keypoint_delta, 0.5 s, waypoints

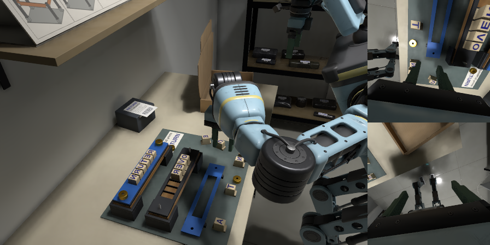R 385 419 1028, 0 100 0, 50 0 87, 110. L 96 583 690, -2 100 0, -90 -1 43, 40. Base. Camera 694, -3 58 81, 100 4 0

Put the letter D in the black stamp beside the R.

R500500500 L572547543503500503501499498 B500500500
